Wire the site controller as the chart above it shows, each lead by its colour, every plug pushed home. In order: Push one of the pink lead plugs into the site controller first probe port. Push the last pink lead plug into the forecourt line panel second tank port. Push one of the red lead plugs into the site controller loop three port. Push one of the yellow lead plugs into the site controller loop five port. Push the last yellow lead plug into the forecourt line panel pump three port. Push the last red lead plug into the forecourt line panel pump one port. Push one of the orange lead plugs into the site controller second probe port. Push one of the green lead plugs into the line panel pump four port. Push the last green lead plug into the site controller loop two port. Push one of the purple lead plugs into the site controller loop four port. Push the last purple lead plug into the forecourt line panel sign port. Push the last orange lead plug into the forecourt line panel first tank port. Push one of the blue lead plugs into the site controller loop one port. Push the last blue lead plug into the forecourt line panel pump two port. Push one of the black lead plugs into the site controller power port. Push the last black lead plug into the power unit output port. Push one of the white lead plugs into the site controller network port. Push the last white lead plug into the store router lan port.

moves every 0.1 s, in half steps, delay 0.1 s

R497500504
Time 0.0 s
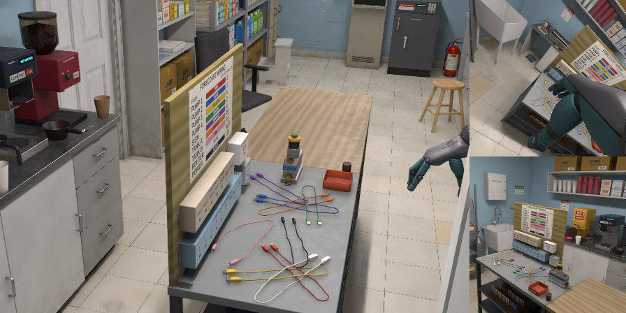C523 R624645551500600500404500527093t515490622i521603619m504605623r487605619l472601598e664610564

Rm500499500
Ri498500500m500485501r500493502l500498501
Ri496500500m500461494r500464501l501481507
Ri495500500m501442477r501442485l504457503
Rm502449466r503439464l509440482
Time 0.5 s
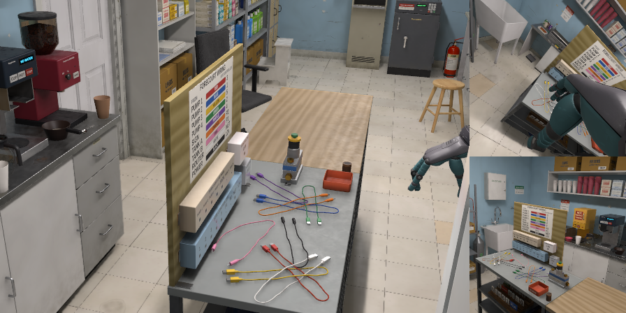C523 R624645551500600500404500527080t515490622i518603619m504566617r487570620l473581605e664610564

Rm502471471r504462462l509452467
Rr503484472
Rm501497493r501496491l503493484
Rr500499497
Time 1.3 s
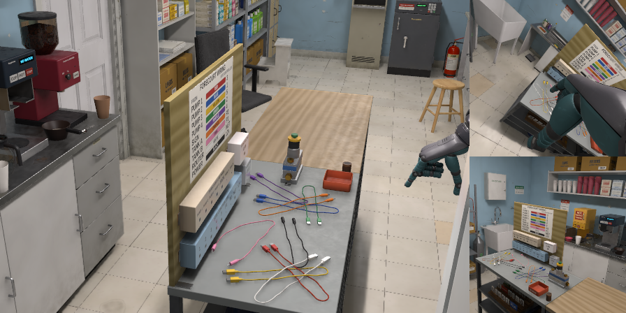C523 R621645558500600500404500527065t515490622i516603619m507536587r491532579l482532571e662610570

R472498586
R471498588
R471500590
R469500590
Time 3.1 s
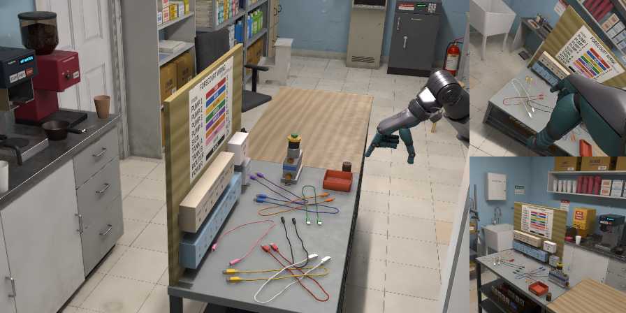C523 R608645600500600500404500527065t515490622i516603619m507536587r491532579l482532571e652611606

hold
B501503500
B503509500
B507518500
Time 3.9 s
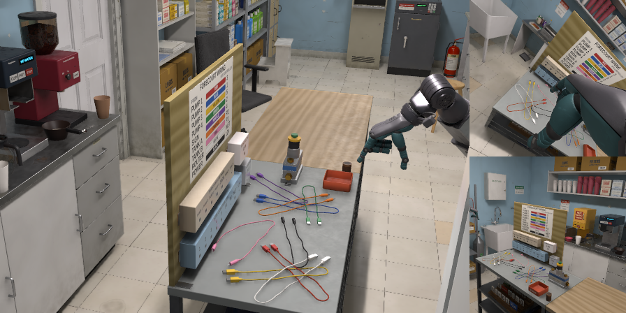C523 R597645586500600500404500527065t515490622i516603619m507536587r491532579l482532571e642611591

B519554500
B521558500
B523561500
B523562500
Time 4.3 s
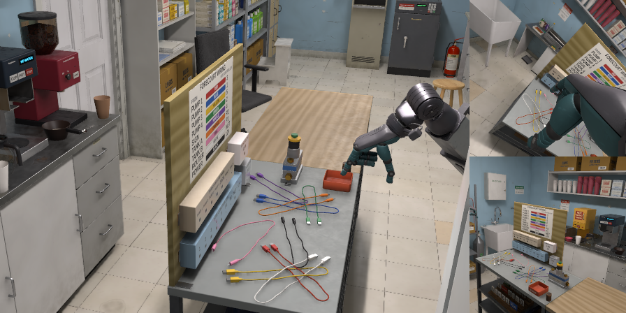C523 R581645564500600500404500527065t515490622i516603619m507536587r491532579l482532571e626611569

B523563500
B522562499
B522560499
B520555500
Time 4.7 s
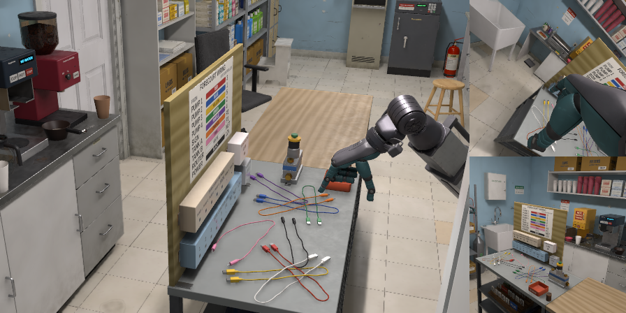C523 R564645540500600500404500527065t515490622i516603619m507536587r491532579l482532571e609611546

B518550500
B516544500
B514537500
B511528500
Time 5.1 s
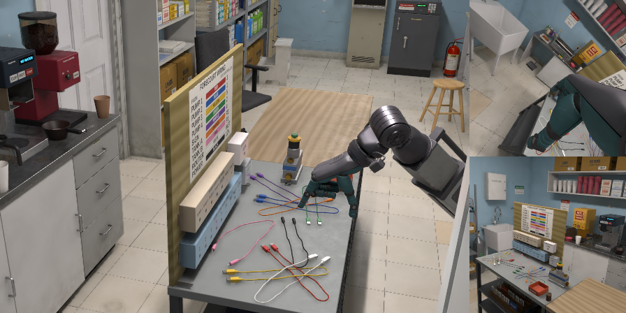C523 R552645523500600500404500527065t515490622i516603619m507536587r491532579l482532571e597611529

B507520500
B504511500
hold
hold
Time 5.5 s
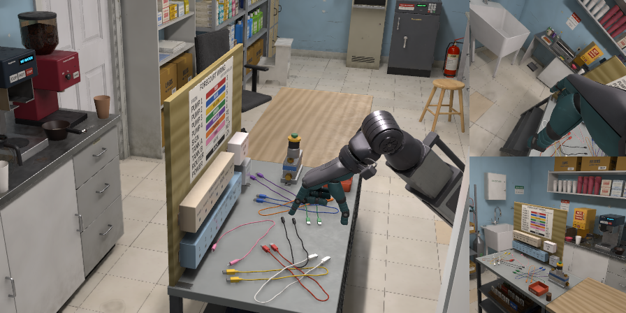C523 R548645518500600500404500527065t515490622i516603619m507536587r491532579l482532571e593611524

hold
hold
hold
hold
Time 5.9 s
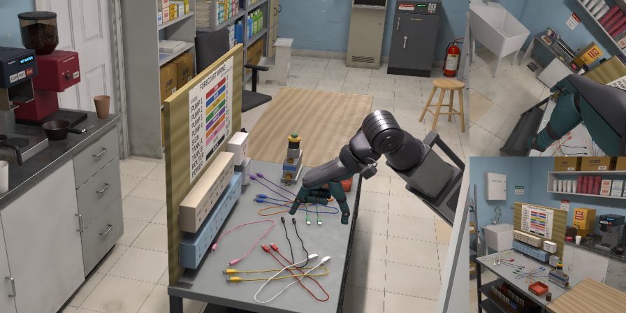C523 R548645518500600500404500527065t515490622i516603619m507536587r491532579l482532571e593611524

hold
R490518527498504500500t500503500i499497501
R483540550496508501500t500507500i499494502
R480554565494510501500t500510500i500492502
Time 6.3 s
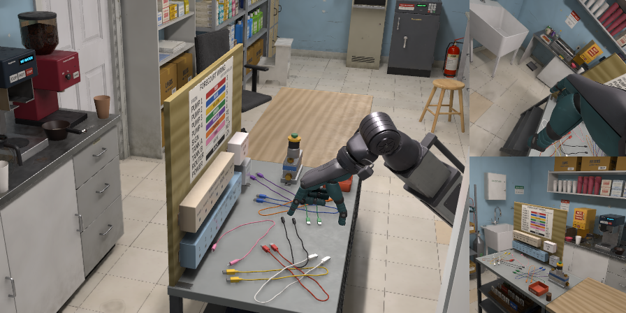C523 R547650523500600498405500530060t515493622i515600620m507536587r491532579l482532571e592615528

R478558575492510500500t500511500i500491502
R475562579491512502500t500510497i500491498
R475562579493512503500t500511490i500491494
R475564579493512503500t500510487i500490489
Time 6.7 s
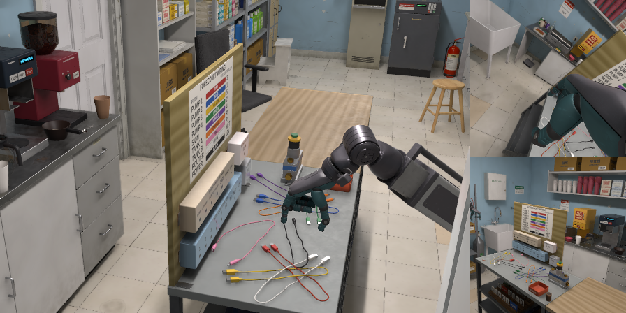C523 R542663540499600492407502538040t515507619i515588619m507536587r491532579l482532571e589627542

R476562577493512503500t501509488i501490486
R475562579493514503500t501509492i501490490
R473562578493514503500t501509495i501490495
R468562575495512503500t501510497i501490499
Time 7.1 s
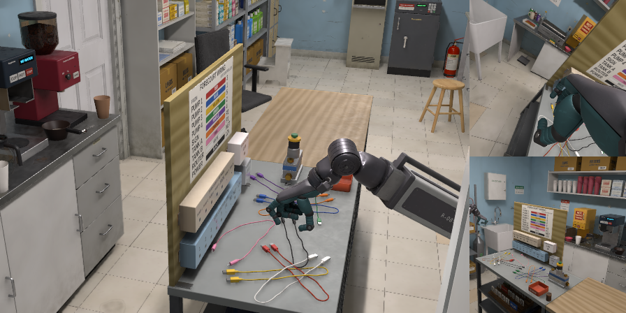C523 R536677556496599486412503547022t516519606i516575606m507536587r491532579l482532571e586639556

R464562574495512503500t500504499i500498499r500500499l501500500
R465562577493512503500t501510497i502492496m500499497r500499496l501500497
R469560577493512503500t500500499i500498499m499500500r500500499l501500500
R473562578495512503500t500501500m500500501l500500501
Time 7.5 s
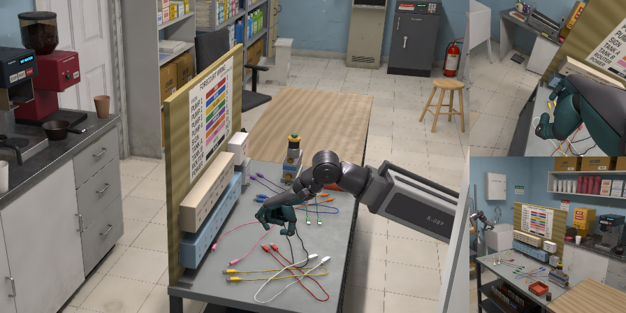C523 R529691572493598481416504554009t517528603i518567604m506536585r491531577l482532569e581651569

R478564577495512503500t500501500i500497500m500500501r500500499l500500501
R484564578495514505500t501510496i502489495m500499496r500499496l501500497
R485564579495514505500t501500500i500501501m500500501r500499500l500501501
R485566579495514505500t500497501i499504502r500500501
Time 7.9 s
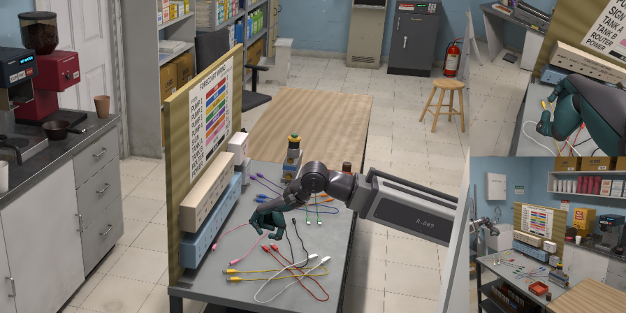C523 R525705589488597478422505562002t518532602i519562602m506535584r491531576l482532568e579663582

R482566578495512505500m500501503l500501502
R480564576495512503500l501500501
R476564575495514503500
R476564577495514505500
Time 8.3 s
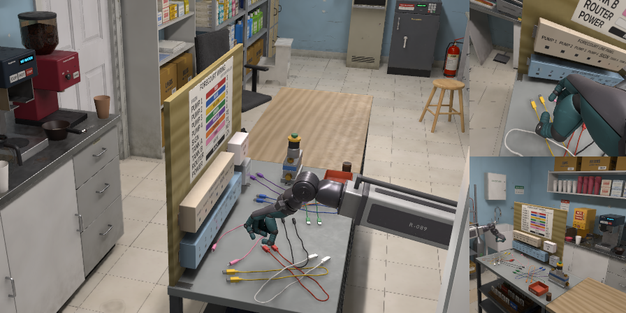C523 R521720606483595474428506569010t517527604i518568605m506536587r491531578l482532570e576675595

R476564577495512505500
R476564575495512505500
R475564572495512505500
R473566568495512503500
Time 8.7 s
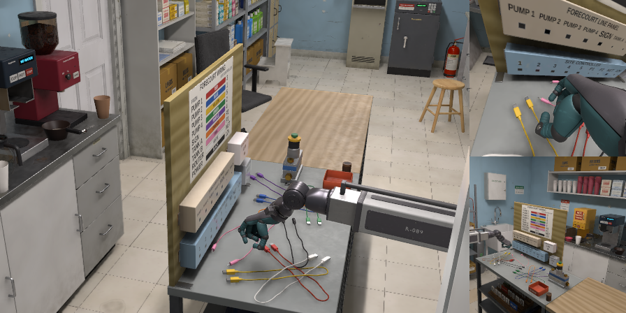C523 R516734623477593471434507575010t517527604i518568605m506536587r491531578l482532570e571687609

R474564558497512504500
R477554534499508504500
R481542510500504502500
R487526501
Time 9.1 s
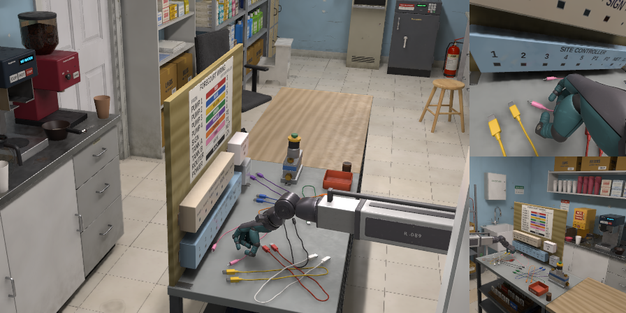C523 R511746631473592471439507579010t517527604i517568605m506536587r491531578l482532570e566697615

R494510499
hold
hold
hold
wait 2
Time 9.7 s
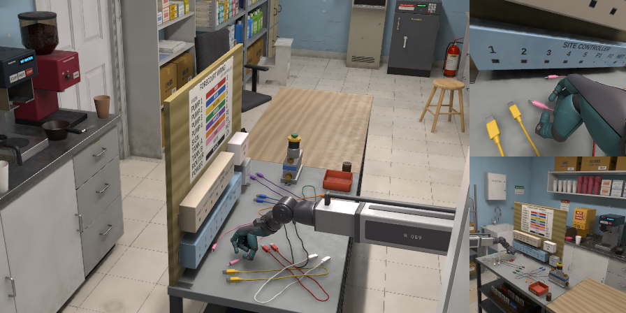C523 R510747630473592471439507579010t517527604i517568605m506536587r491531578l482532570e566699615

R500502500
hold
R498500500
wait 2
R484510501500498500500t500502500i500498500
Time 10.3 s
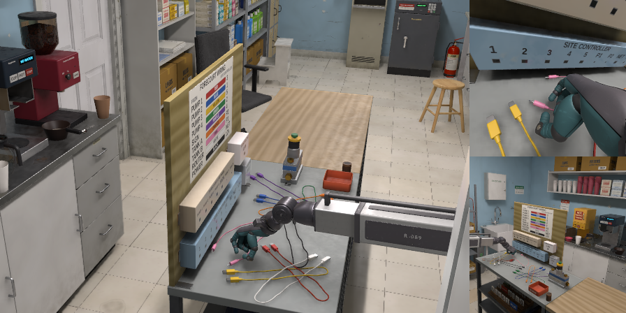C523 R510748630473592471439507579010t517527604i517568605m506536587r491531578l482532570e566699614

R469520500
R473522501500498500500t501507498i501493497m500499497r500499497l501500498
R485518501500498500500t500501500i500499500m500500499r500500499l500500501
R494512501t501504498i501496498m500500498r500500498l500500499
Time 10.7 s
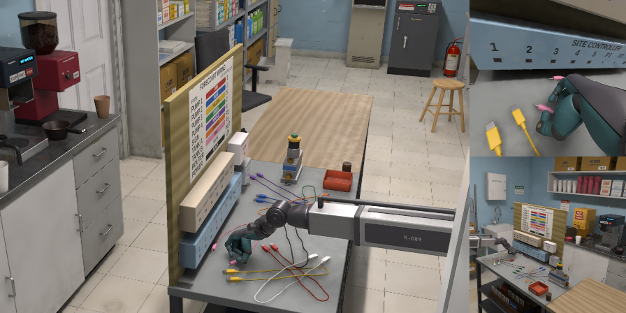C523 R505752630474592471438507578003t518531603i518563604m506536585r491531577l482532569e561702615

Rt500498501i500503501m500501502r500500501l500500502
hold
Rr500500501
Ri499501501
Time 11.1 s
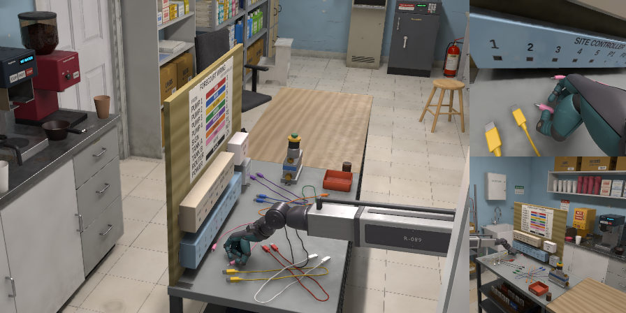C523 R505752630474592471438507578007t518530604i518566605m506537587r491531578l482532571e561703615

R500504500
R500506500
R500508502
R500508502
R500508500
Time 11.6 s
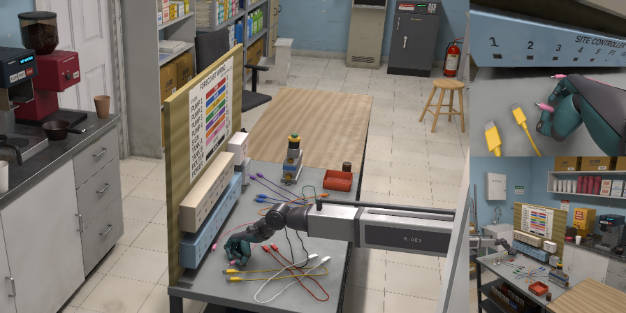C523 R505754630474592471438507578007t518530604i518566605m507537587r491531579l482532571e561704615

R500508500
R500500502
hold
hold
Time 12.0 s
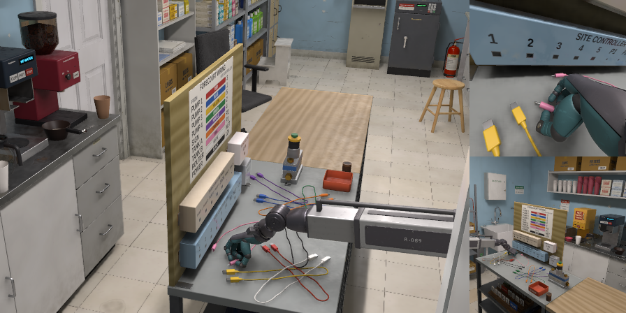C523 R505754630473592471438507578007t518530604i518566605m507537587r491531579l482532571e561704615

R498500500
hold
hold
R500504500
R500508500t499502500i500498500
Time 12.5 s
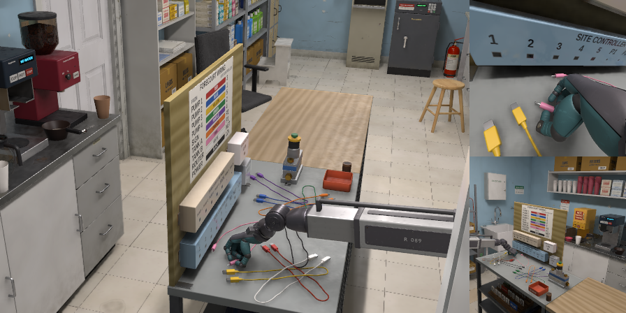C523 R505754630473592471438507578007t518530604i518566605m507537587r491531579l482532571e561704615

R500508500t500505500i501495499
R500510500
Ri500496500
Rt500502500i500497501
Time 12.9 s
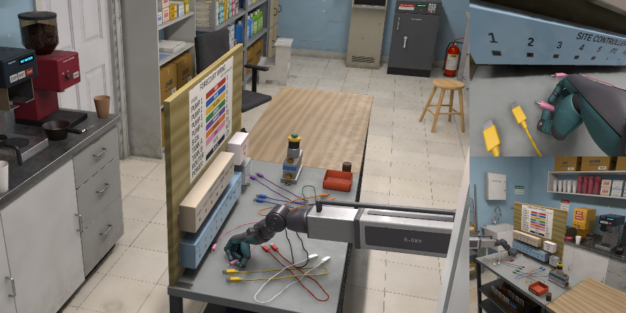C523 R505755630473592471438506578000t518534604i519561603m507537587r491531579l482532571e561705615

hold
Rt500500499i500498500m500500499r500500499l501501500
R500508500t500508496i501492496m500498496r500499497l501500498
Rt501515491i503487491r500499496l502499496
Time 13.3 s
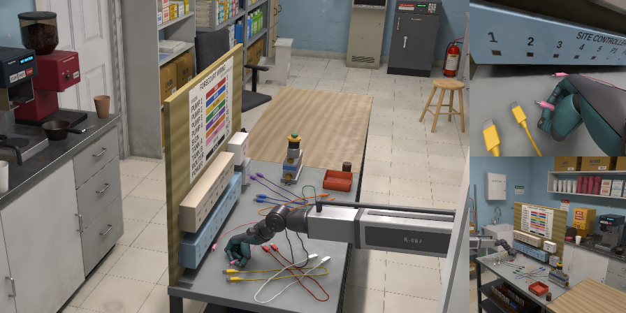C523 R505755630473592471438507578000t518534603i519558603m507536587r491531578l482532571e561705615

Rt501517490i503486490m500498496r500499496
R498504502t502518490i504484490m500498496r500499496l502499496
R498496502m500498496r500499496l502499496
R498490502t501518489m500499496r500499496l501499496
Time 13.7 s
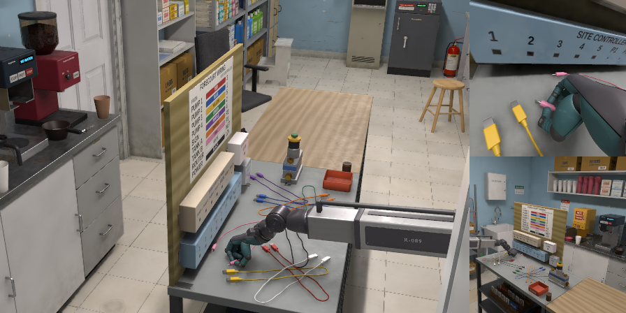C523 R505755630474592471438507578000t518536604i519556602m507534581r492530574l483531565e561705615

R498484502t501517488i503487491m500499496r500499496l501499496
R500480502t501513491i502491494m500499496r500499496l501500496
R500476502t501509494i501494497m500499496r500499496
R500470502m500499496r500499496
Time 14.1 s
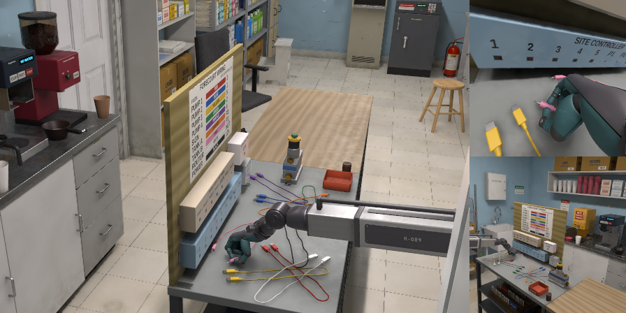C523 R505751630474592471438507578000t518536605i519556603m507532577r492529570l484530560e561701615

R500462500t501508494m500499496r500499496l500501499
R500460500m500500496r500500496l500501499
R500476502
R498492502m500501498l500501499
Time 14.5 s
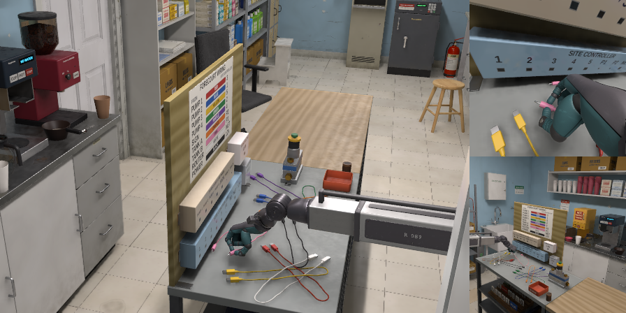C523 R505743630474592471438507578000t518536605i519557603m507532572r492528566l484530558e561695615

hold
Rr500500497
R502496500
R516476499500506500500
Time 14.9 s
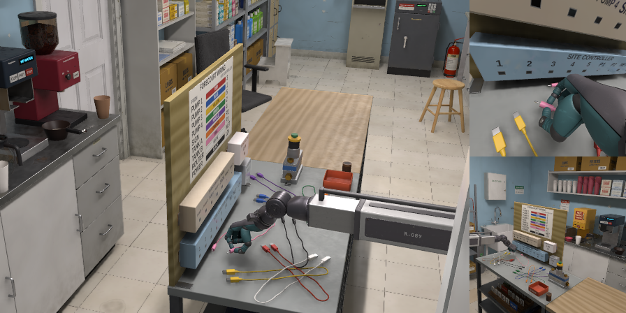C523 R505743630474592471438507578000t518536605i519557603m507533570r492528565l483531556e561695615

R531452498500512498500
R541430498502516498500
R549418498502520498500t501510493i502491495r499501498
R552414497503522496500t501512491i502489493
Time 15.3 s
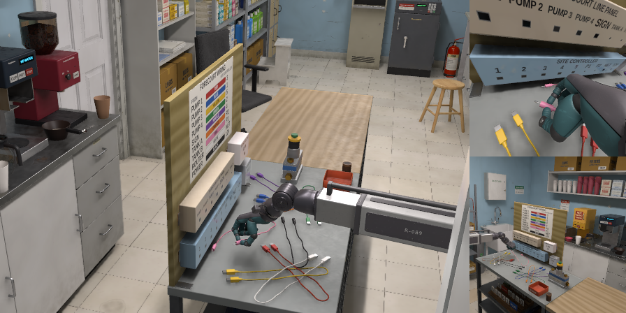C523 R512731629471592475446506584000t518536605i519557603m507533570r492528564l483531556e569683610

R552414497503522496500t502514490i503488492
R552414497503522496500t502516488i502486490
R552414497503522496500t503518487i502485490r500500499
R552414497501522496500t503518486i504485489
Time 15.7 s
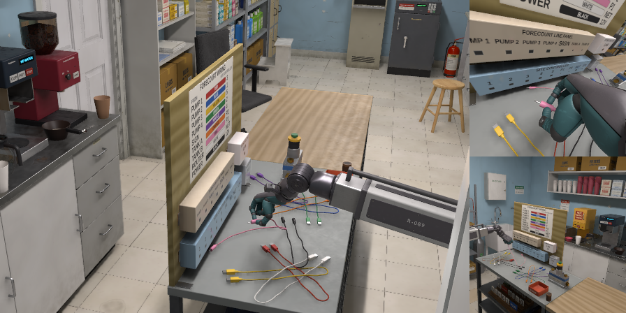C523 R524711629469593482461505592000t518537604i519556603m507533570r492529564l483531556e577667604

R552414497501522496500
R552414497503522496500
R552412497501522496500
R550412496501522494500
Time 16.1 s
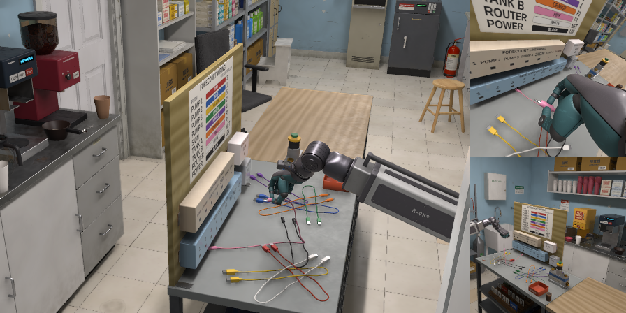C523 R536692628469594488477504597000t519537604i519556603m507533570r492529564l483531556e585651599

R550414496501522494500
R550414496501522496500
R549414498501522496500
R551412499501522494500
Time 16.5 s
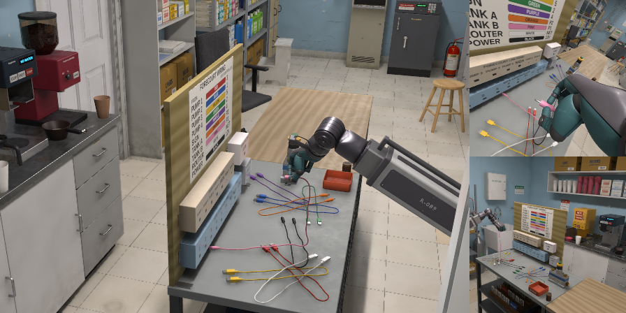C523 R548673627470595494494504600000t519537604i519556603m507533570r492529564l483531556e590635595

R551412499501522494500
R547416498501522494500
R544422497499520496500
R537434500499516496500
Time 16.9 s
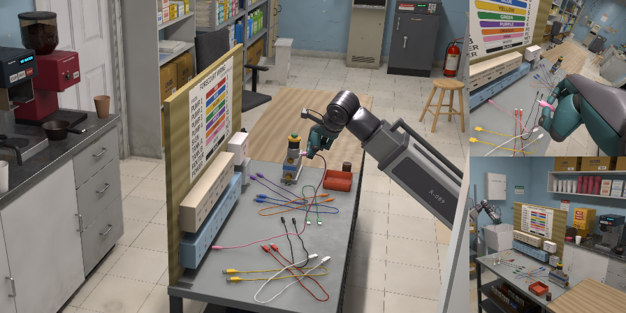C523 R560654626472596500511503599000t519537604i519556603m507533570r492529564l483531556e593619592

R526452501501512496500
R512474501
R502492500
Rt500514489i502489494m500500499
